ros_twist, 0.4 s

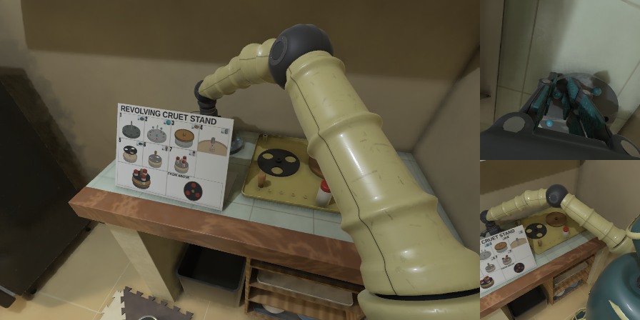R 940 17 40, 0 0 -100, 94 -35 0, 21. Base. Camera 135 -11 595, 76 -10 -64, -12 -99 0

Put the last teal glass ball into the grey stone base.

twist: {linear: {x: -0.004, y: -0.009, z: 0.045}, angular: {x: 0.00, y: 0.00, z: 0.00}}
gripper: {position: 0.032}
cmd_vel: {linear: {x: 0.000, y: 0.000}, angular: {z: 0.000}}
